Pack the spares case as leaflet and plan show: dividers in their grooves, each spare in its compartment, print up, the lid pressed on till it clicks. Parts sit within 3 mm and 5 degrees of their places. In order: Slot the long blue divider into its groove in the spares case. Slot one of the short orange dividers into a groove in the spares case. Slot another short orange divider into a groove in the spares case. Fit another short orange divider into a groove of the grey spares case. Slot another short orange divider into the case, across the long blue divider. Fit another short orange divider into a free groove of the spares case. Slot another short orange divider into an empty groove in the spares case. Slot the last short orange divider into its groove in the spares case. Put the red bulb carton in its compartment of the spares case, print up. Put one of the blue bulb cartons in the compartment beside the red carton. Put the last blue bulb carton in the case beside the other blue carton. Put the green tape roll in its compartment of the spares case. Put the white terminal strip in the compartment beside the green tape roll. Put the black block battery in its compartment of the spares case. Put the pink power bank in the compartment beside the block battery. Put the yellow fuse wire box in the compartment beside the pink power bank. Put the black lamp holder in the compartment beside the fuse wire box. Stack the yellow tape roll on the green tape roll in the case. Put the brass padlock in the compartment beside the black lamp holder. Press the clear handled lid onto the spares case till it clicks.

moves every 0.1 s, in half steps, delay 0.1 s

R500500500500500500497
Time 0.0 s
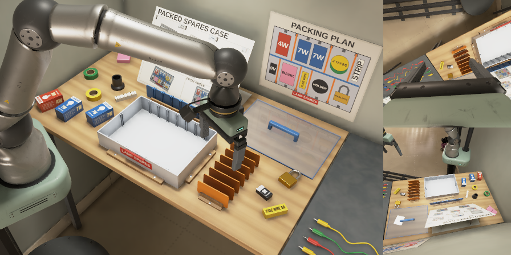C544 R520674407500600500444500583110e431601421

R498506511500504500500
R496514529500508500493
R491524551500514500500
R486534571500520500491
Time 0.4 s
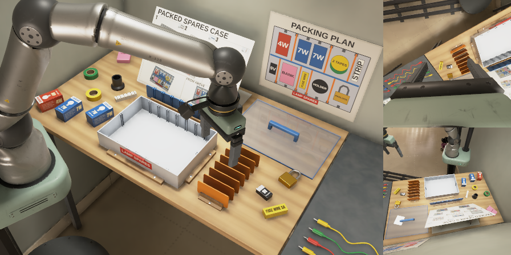C544 R519676412500600500447500585100e431601422

R484540588500526500500
R482546600500530500492
R481550604500530500500
R481548604500530500492
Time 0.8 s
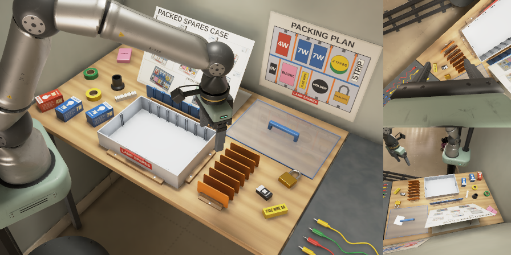C544 R515686432500600500466500594083e429599429

R481548604500530500500
R482550606501530499491
R482550606501530499500
R481548604501532501492
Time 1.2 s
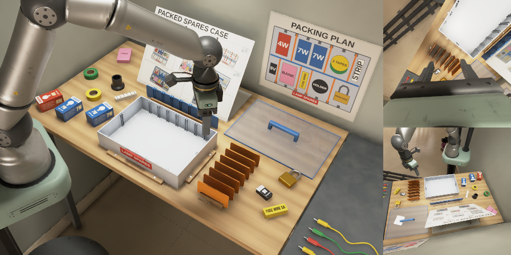C544 R511698458501600499491501600066e431600440

R481550604501532501500
R481548604500530500491
R481548604500530500500
R482550606501530499492
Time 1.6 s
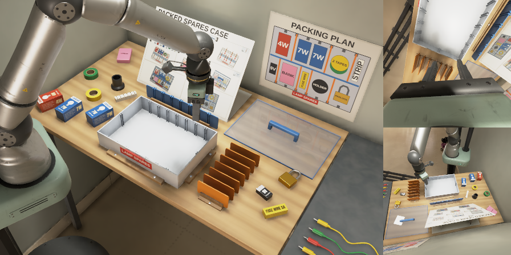C544 R507708478500600499512501599049e435602447

R481550604501530499500e523526551
R479550606500532500491
R481548604500532500500
R481548604500530500494
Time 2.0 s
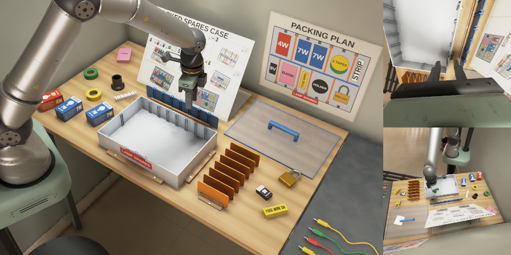C544 R503719502500600499536501593032e440608460

R483548596501528499500
R485548584501524499500
R489540563501518499500
R493534534500510500500
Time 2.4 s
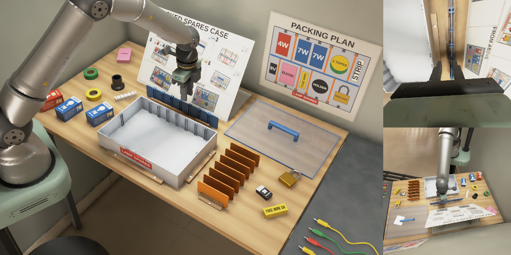C544 R499730522500600500553500585026e443616474

R496522513
R500508506
hold
hold
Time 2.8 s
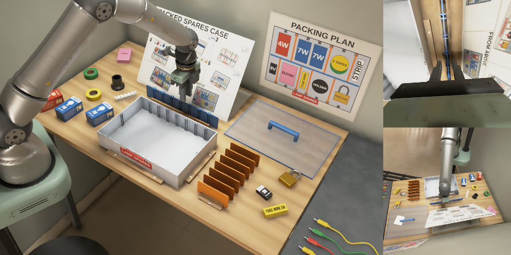C544 R498733525500600499556500583026e444620478

R501504499
R499522499
R499540499
R499546501
R499540501500500500486
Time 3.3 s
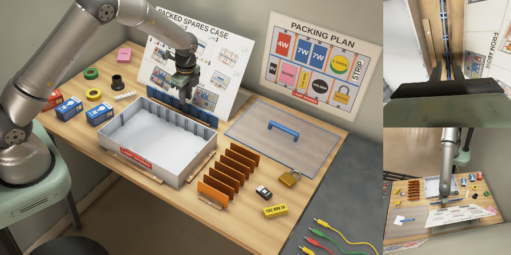C544 R498738525500600500556500583026e445622479

R499524501
R500510500501500499485
hold
R500498500
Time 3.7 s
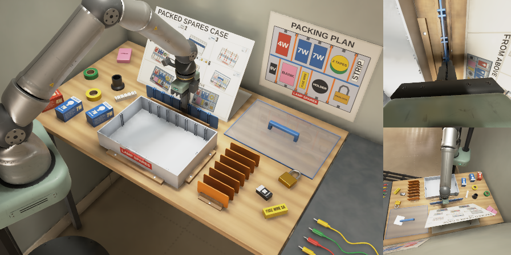C544 R498744525500600500556500583002e447625481

R500486500
R500468500
R500444500
R498428496
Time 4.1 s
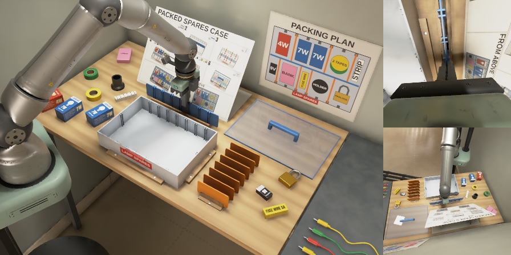C544 R498740525501600500556500583002e446623480

R486426471
R475438442e468444446
R464464418
R458490404
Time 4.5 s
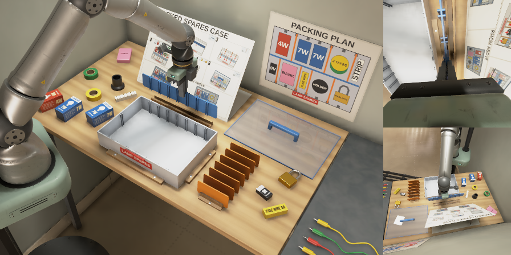C544 R495725519501600500556499583002e439612472

R455502399
R455502399499502501500
R458506410
R466510425
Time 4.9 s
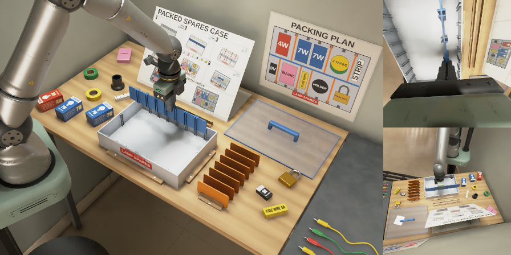C544 R484725494501600500556500583002e429601459

R478514450
R487518472
R495512490
hold
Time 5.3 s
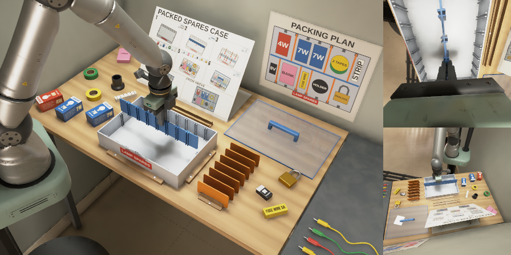C544 R480728485500600500556500583002e429600456

hold
R500500500
R500502500
R500508500
R500514500
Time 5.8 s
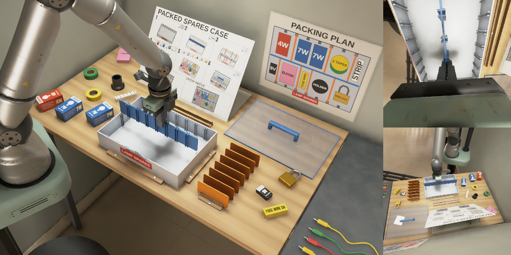C544 R480728485500600500556500583002e429600456

R500524500
R500532500
R500544500
R500554500
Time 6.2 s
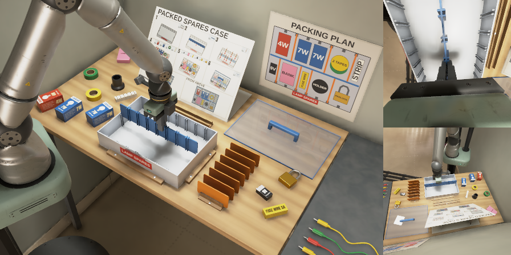C544 R480733485500600500556500583002e432603458

R500550500
R500538500
R500518500
R500506500
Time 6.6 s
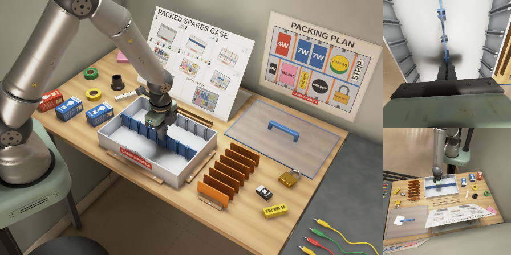C544 R480744485500600500556500583002e439608462

hold
hold
R500502500500500500514
hold
hold
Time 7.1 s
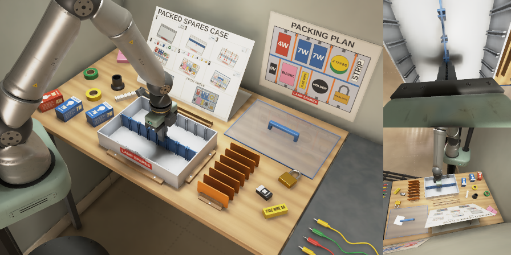C544 R480744485500600500556500583016e439608462

hold
R500492500
R500480500
R500464500
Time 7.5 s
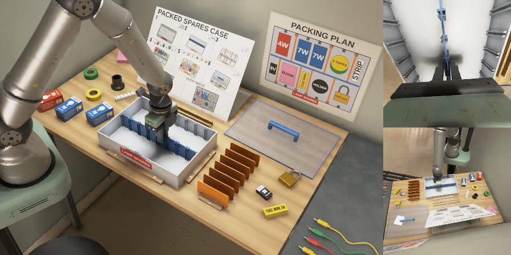C544 R480744485500600500556500583016e439608462

R500448500
R522442496
R563446487
R600464477
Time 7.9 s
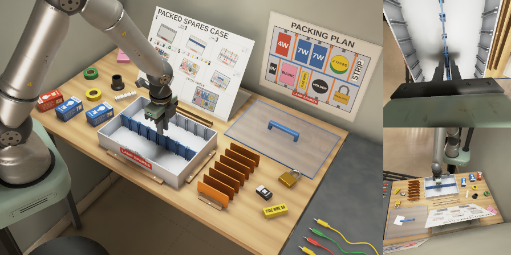C544 R482734484500600500556500583016e433603458

R616486474
R625500473e570546483
R626504472
R625504470
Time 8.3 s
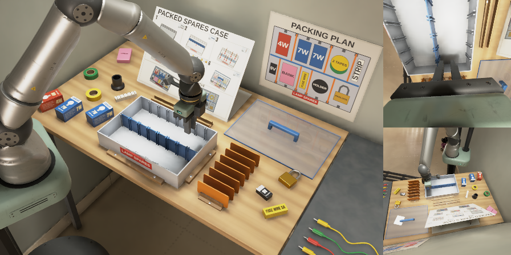C544 R506729479500600500556500583016e444610454

R625504473
R621504475
R611506477
R587512482
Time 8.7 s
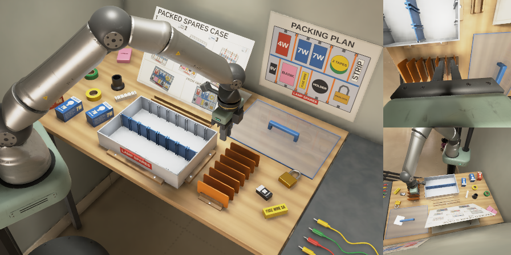C544 R533730473499600500556501583016e459624452

R553520489
R527520495
hold
hold
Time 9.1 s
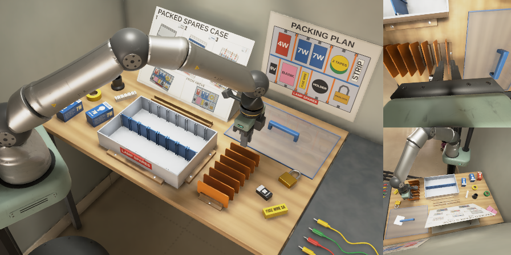C544 R547733470500600500556500583016e467636451

hold
hold
R500522500
R500542500
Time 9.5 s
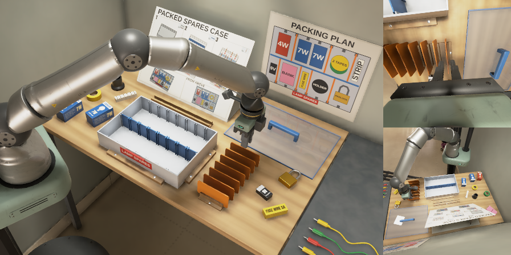C544 R547733470500600500556500583016e467636451

R500548500
R500540500500500500496
R500524500
R500510500500500500488
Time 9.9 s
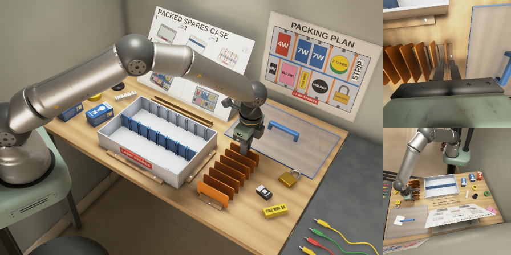C544 R547743470500600500556500583012e470640452

hold
R500498500
R500480500
R500458500
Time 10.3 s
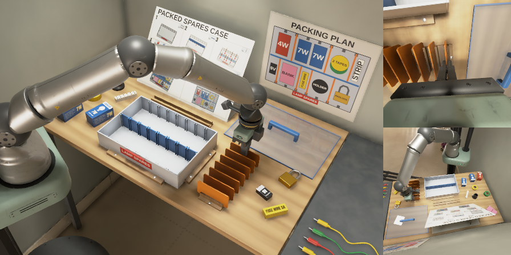C544 R547744470500600500556500583002e470641452

R500430500
R494414503500496500500
R460428520500478500500
R422458540501456501500
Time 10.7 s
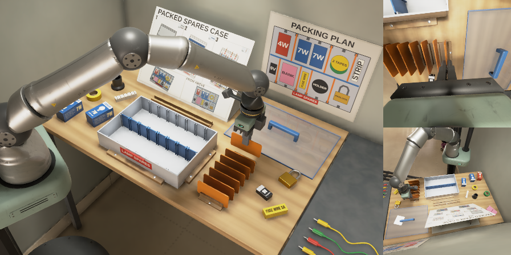C544 R546730470500600500555500583002e466633451

R403482550499444501500
R396496551499442501500e449442499
R393502554501442501500e452450496
R395502553501440501500e453454501
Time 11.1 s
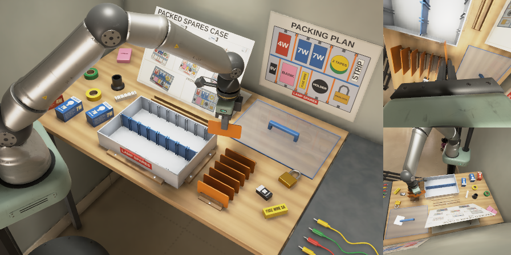C544 R527724480500600500520500598002e454619452

R393500554499440501500e455460505
R395500553499442501500
R396502551500442500500
R395502553500440500500
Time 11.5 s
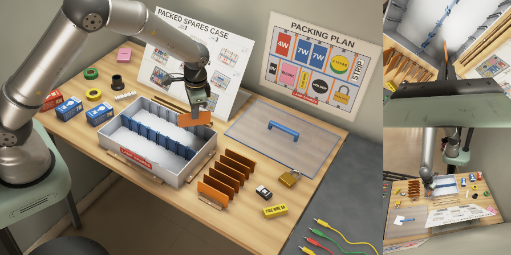C544 R503724492500600500474500597002e444610453

R395502553499440501500
R398502553500442503500
R407504548501448501500
R420506540500456500500
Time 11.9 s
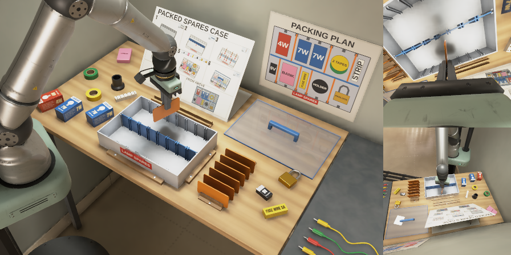C544 R480725504500600500434500575002e435604455

R445514528500470500500
R470518515501482501500
R489514506
hold
